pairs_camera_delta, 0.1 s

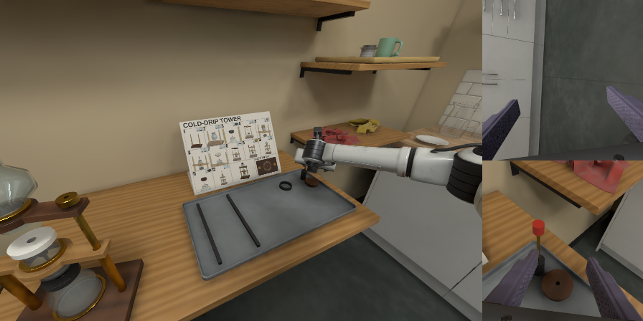R 306 24 758, 37 19 91, 88 24 -41, 70. L 185 888 9, 85 35 40, -41 91 6, 128. Base. Head -24 30. Camera 1378, 0 -87 -50

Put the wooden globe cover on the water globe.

R: position x=+0 y=+6 z=+3 | L: position x=+0 y=+0 z=+0 | base forward=+0 left=+0 turn_left=+0.0 | head pan=+0.1 tilt=+0.1
